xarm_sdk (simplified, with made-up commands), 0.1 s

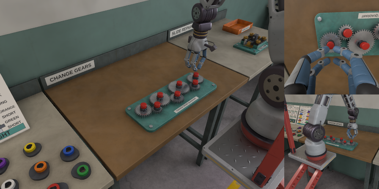R 671 -125 92, 1 0 -100, -1 100 0, 8, tips 19 -12 146, 18 12 146, -18 11 146, -18 -11 146. Base. Camera 168 626 608, 60 -50 -62, -65 -76 0
arm.set_servo_cartesian([671.3, -124.7, 91.8, 179.9, 0.3, -179.5])
arm.set_gripper_position(56)
arm.move_thumb(18.8, -12.5, 146.1)
arm.move_index(18.4, 11.8, 146.2)
arm.move_middle(-18.4, 11.2, 145.5)
arm.move_ring(-18.4, -11.3, 145.8)
base.move(0.0, 0.0, 0.0)

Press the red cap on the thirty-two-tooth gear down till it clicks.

arm.set_servo_cartesian([669.8, -102.4, 120.8, 179.8, 0.3, -179.4])
arm.set_gripper_position(191)
arm.move_thumb(18.8, -23.5, 146.1)
arm.move_index(18.4, 22.8, 146.2)
arm.move_middle(-18.4, 23.2, 146.5)
arm.move_ring(-18.4, -23.3, 146.8)
base.move(0.1, 0.1, 0.0)
